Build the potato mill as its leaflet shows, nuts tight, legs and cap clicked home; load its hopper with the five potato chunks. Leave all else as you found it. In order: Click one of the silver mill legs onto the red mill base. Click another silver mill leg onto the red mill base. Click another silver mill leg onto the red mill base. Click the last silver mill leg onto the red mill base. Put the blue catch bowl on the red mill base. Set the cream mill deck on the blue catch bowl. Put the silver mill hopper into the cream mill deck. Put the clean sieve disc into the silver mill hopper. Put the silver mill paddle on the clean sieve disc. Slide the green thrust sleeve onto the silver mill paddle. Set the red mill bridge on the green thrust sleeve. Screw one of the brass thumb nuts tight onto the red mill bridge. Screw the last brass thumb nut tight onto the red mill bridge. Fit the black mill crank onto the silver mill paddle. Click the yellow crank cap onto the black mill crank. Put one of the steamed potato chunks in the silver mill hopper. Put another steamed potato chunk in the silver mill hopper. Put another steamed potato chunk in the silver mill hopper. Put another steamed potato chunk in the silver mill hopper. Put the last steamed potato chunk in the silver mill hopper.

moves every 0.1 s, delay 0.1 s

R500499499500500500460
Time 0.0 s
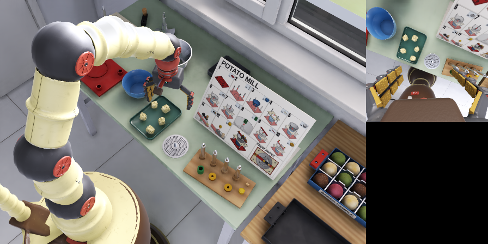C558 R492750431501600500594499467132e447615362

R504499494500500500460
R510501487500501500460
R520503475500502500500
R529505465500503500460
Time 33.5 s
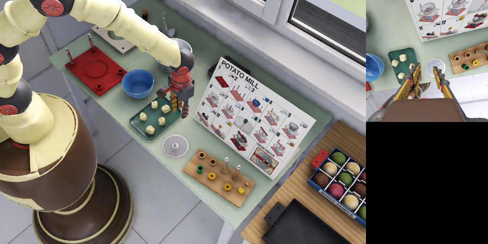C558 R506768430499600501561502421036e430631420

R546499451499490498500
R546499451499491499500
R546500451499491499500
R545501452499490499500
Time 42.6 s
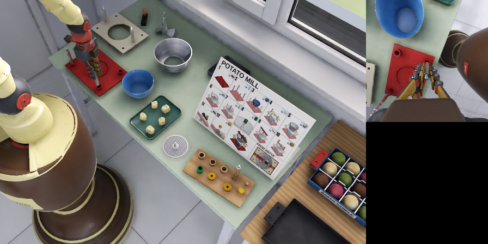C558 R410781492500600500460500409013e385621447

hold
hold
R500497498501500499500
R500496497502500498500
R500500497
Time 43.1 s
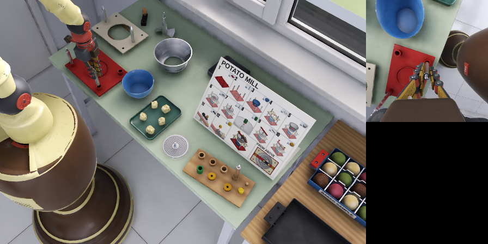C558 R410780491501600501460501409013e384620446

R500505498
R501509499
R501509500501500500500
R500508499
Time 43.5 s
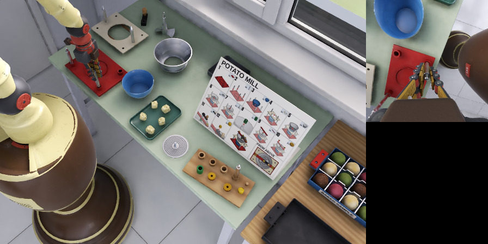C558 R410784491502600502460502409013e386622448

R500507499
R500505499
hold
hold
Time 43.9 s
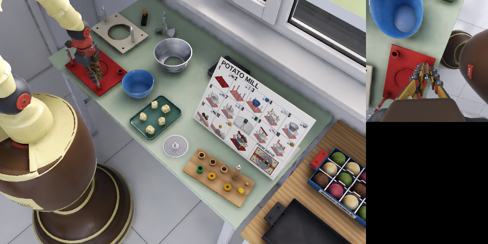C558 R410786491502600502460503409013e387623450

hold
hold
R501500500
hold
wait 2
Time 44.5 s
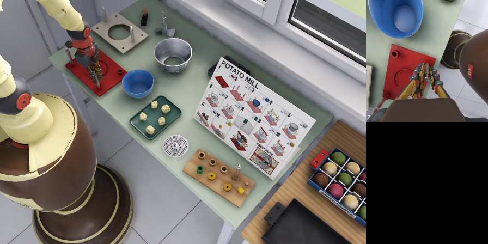C558 R410787491501600502460502409013e387624450

R500499499
R500500499
hold
hold
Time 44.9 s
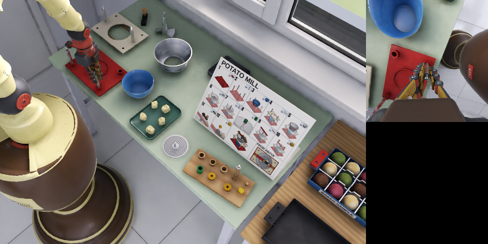C558 R410787491502600502460503409013e387624450

hold
R501499499
R501500499
hold
hold
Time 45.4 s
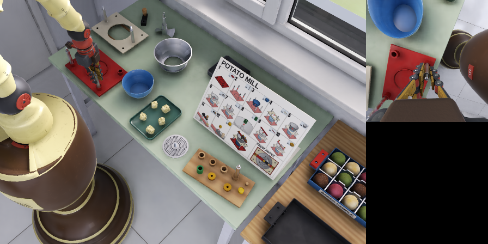C558 R410787491501600502460502409013e387624450

hold
R500493500
R500488500
R500484499
R500484499
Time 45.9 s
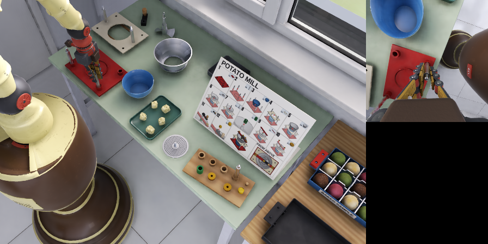C558 R410784491501600502460502409013e386622448

R501484499
R500486499
R500491499
R500496499
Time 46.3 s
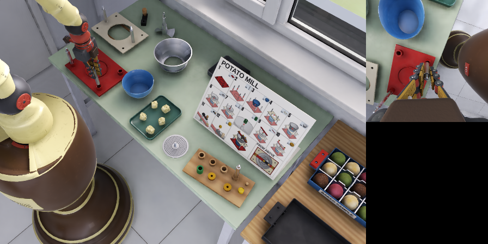C558 R410779491502600503460503409013e384620444

hold
hold
hold
R500501498
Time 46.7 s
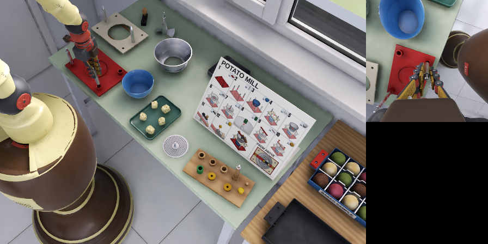C558 R410779491502600502460503409013e384619444

R500503499
R500503499
hold
hold
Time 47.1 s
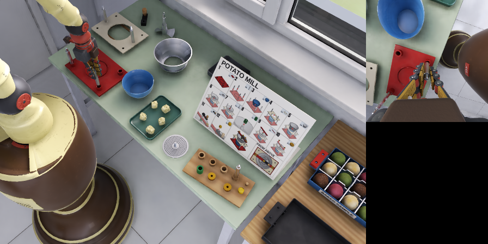C558 R410780491502600502460503409013e384620445

hold
hold
hold
R500500499
R500501499
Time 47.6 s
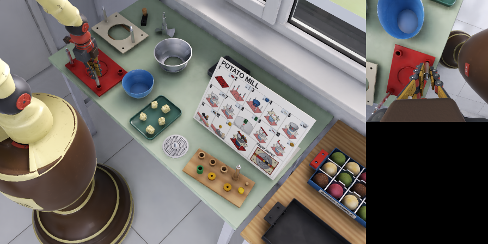C558 R410780491502600502460503409013e384620445

R500501499
R500501499
R500501499
R500501499
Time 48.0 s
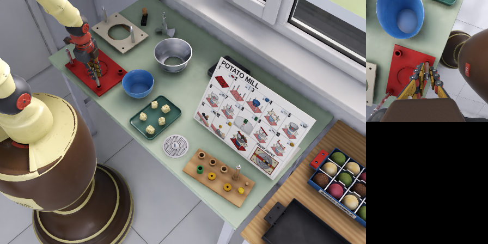C558 R410782491502600502460503409013e385621446

R501501499
R501501499
hold
R500499500
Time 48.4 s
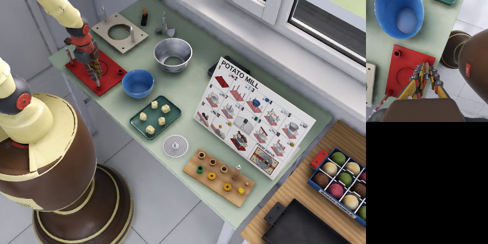C558 R410783491502600502460503409013e385621447

hold
hold
hold
R500502499
R500506499
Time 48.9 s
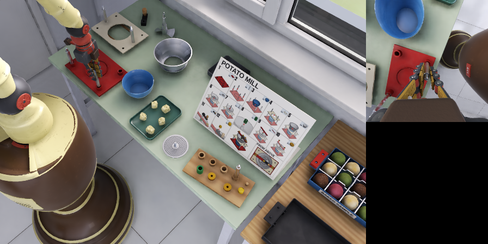C558 R410783491502600502460503409013e385622447

R500508499
R501507499
hold
hold
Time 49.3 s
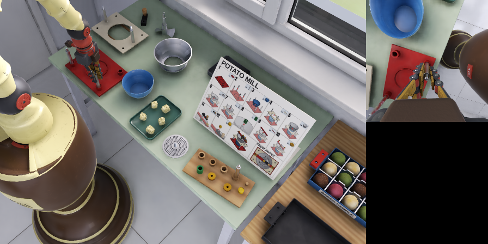C558 R410786491501600502460502409013e387623450

hold
R500499500
R500500500
hold
hold
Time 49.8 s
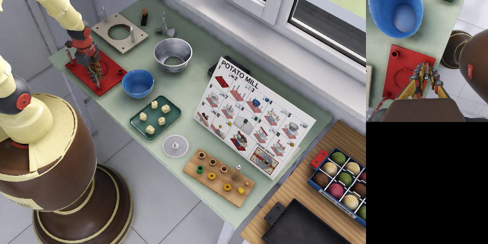C558 R410787491501600502460502409013e387624450

hold
R501499499
R501500499
hold
hold
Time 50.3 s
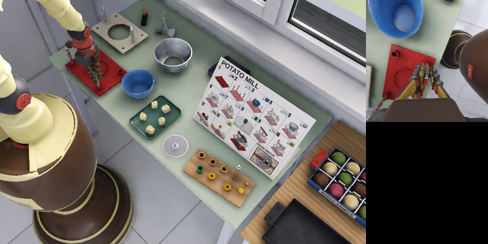C558 R410787491501600502460502409013e387624450

hold
R501500500
hold
R501500500
hold
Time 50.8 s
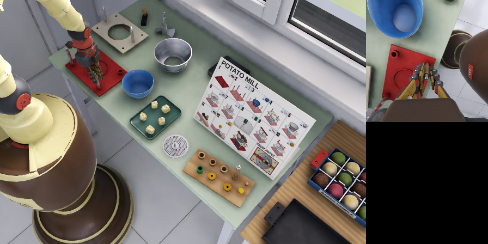C558 R410787491501600502460502409013e387624451

hold
R501501499
R501502499
R501502500
R501502500
hold
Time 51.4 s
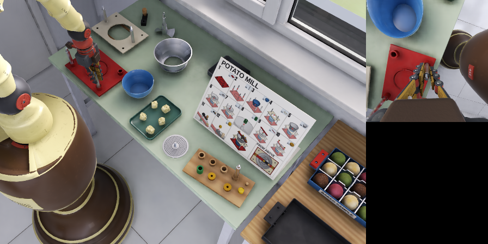C558 R410788491501600502460502409013e388624451

hold
R501500499
R501499499501500500515
R501499499501500500511
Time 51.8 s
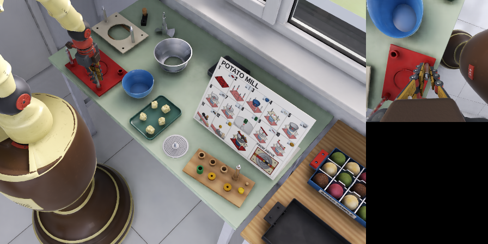C558 R410788491501600502460502409013e388624451

hold
hold
hold
hold
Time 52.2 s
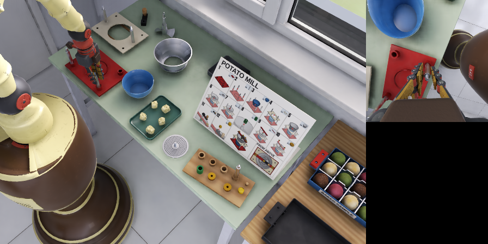C558 R411788492501600502460503409025e388624451

hold
hold
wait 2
R500488499
R500477500
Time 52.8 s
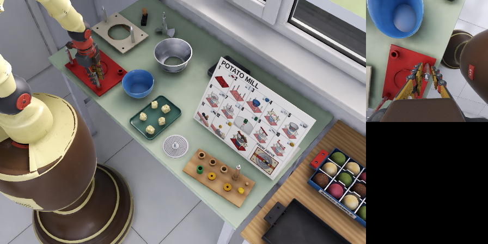C558 R410788491501600502460503409025e387624450

R500464500
R500460498500500500511
R505464496500499500500
R512474492499497500500
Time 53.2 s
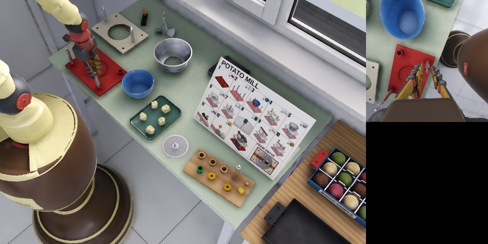C558 R410776491502600503460503409025e382618441

R524486483499494501500
R535493474499491501500
R545497465500488500500
R551498460500486499500
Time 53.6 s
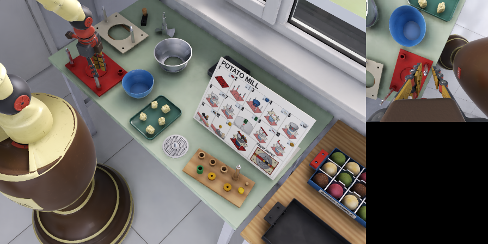C558 R421769484500600503469503405036e383615433

R554499458499485499500
R555500458499485499500
R556499459499485499500
R555499458499485499500
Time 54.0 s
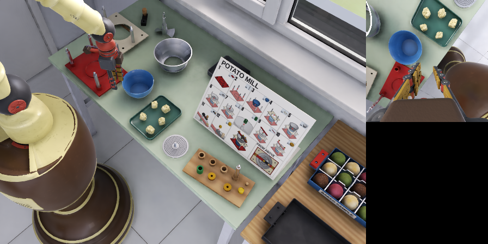C558 R442769467500600504489503401036e392616430

R555499458498485499500
R555499458498485498500
R556499458498485498500
R555499458499485498500
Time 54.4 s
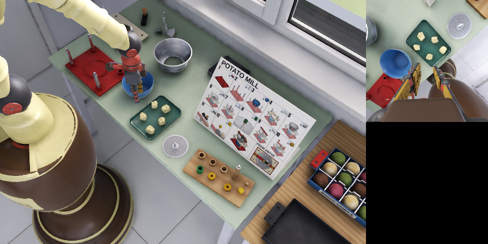C558 R464769450499600503509503400036e404619426

R555499458499485499500
R555499458499485499500
R555499459499485498500
R554499459499485498500
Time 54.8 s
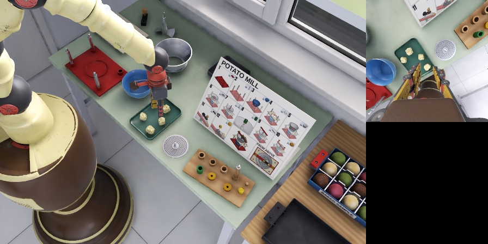C558 R487769433498600502530503405036e418624420

R554499459499485498500
R555499458499485499500
R555499458499485499500
R555498458499485498500
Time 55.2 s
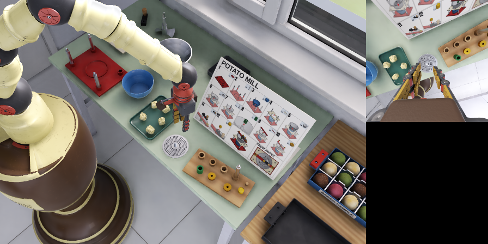C558 R508769416498600502549503413036e432632413

R554499459499485498500
R554499459499485498500
R555500459499485498500
R554501459499485498500
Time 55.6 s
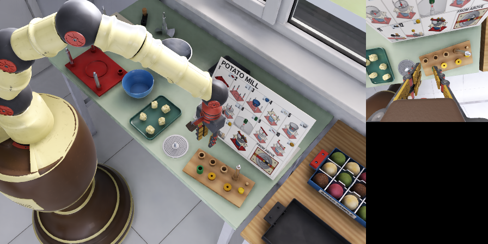C558 R530769399499600501566502425036e446643406

R550504462499486499500
R544507467499488499500
R533508475499491498500
R521507483499494498500
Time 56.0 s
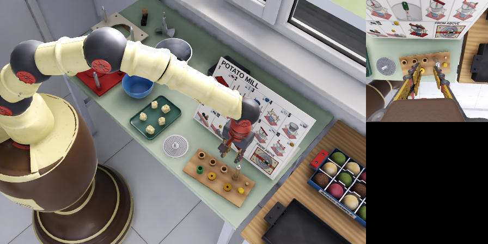C558 R550771385498600500578502438036e458657399

R510503492
hold
R499498500500500499500
hold
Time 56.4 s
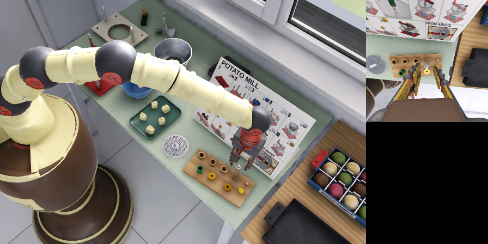C558 R554773382499600500581500441036e460660398

hold
R499508499
R499518500
R498527500
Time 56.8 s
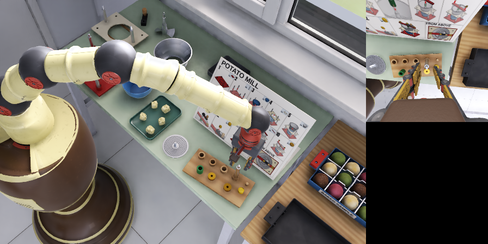C558 R554775382500600500581500441036e461662398

R499528500
R498526500
R498521500
R498512500
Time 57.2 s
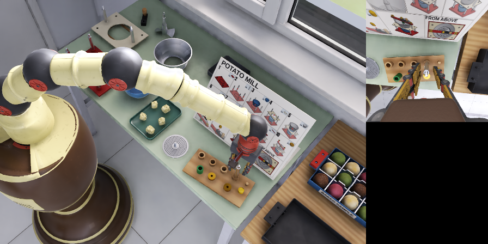C558 R554786382499600500581501441036e463667397

hold
hold
R498498499500500499473
R499498499
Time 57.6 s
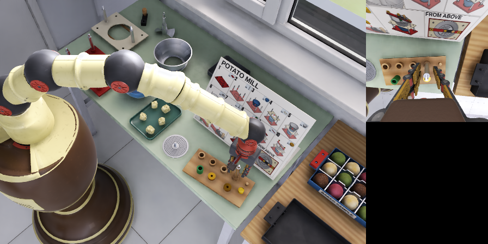C558 R554789382500600500581500441036e463668397

hold
hold
hold
hold
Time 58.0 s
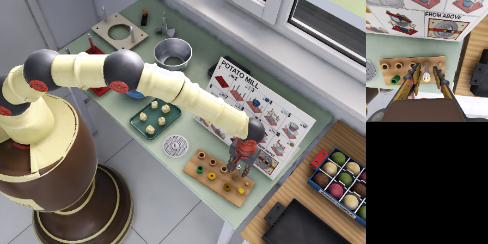C558 R554789382500600500581500441029e463668397

R498498500
hold
hold
hold
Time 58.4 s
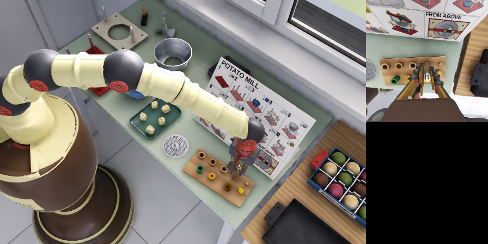C558 R554789382500600500581500441014e463667398

hold
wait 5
R498497499
hold
hold
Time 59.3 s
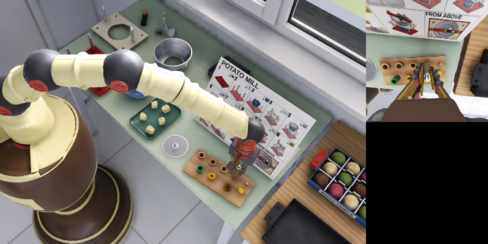C558 R553789382500600500581500441014e463667397

R498498500
hold
hold
R498488500
R496479502
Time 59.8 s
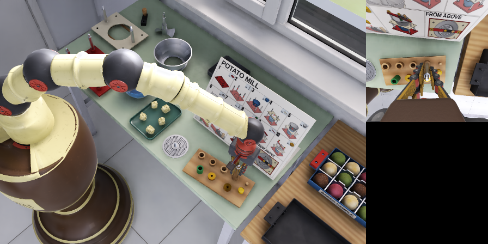C558 R553788382500600500581499441014e462666398

R492473507500502500500
R485476514500505501500
R479482521500507501500
R474486527500508500500
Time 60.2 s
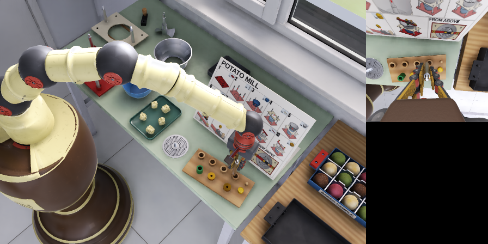C558 R550781385500600500579500439014e459660399

R466490534500511500500
R458490541501513501500
R454491546501515501500
R453492548501515501500
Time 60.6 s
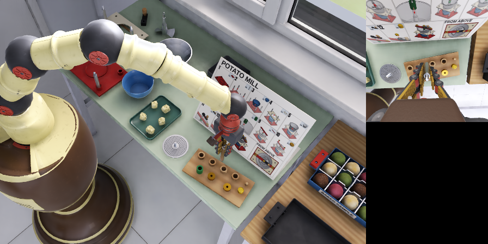C558 R536776401501600500567499426014e448645409

R453492549500515501500
R452492548500515501500
R452492548501516501500
R453492548501516501500
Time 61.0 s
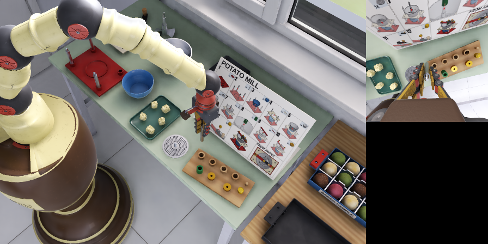C558 R518774421501600499550499413014e435635418

R453492548501516501500
R453491548501515501500
R452492548501515501500
R453492548501516501500
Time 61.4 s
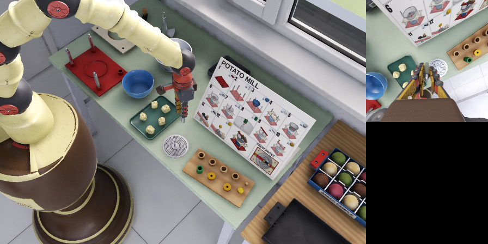C558 R499771440501600500530499405014e423628427

R453492549501516501500
R454491549501515501500
R453492549500515501500
R453493548501515501500
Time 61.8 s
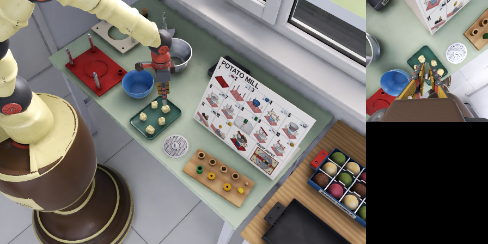C558 R483769458501600500511499401014e415624432

R453495548501516501500
R453495548501516501500
R454496549501516501500
R453498549501515501500
